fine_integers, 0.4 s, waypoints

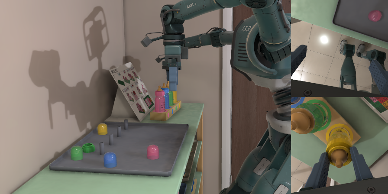R 421 -674 155, 1 -1 -100, 71 -70 1, 37. L 364 278 292, 0 -1 -100, 0 -100 1, 110. Base. Camera 309 1414 468, 12 -97 -19, -99 -12 -3
42063,-67364,15486,28923,12062,53,3711,36359,27752,29237,31362,20,70,11000,0,0,0

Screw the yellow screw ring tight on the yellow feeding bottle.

42238,-67142,12886,29938,8606,-50,2719,36605,27379,29237,31418,20,10,11000,-4,21,1
